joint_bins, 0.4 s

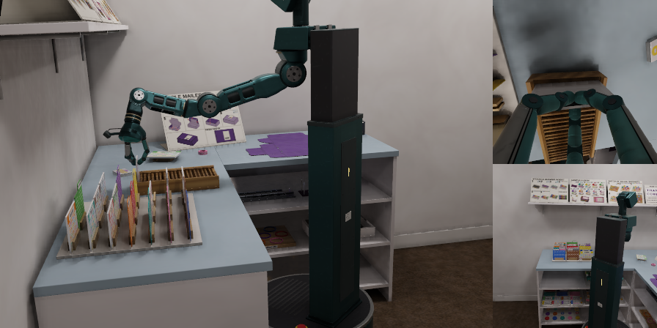R joints -48 66 40 25 -88 121, 476 477 113, 12 -12 -99, 32 -93 15, 3, tips 0 -9 149, 6 4 150, -12 7 151. Torso joints 579. Base. Camera -1069 1720 603, 61 -75 -26, -78 -62 -4

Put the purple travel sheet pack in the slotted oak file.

128 130 135 128 120 132 63 128 123 130 135 133 130 121 132 130 128 128 128 128
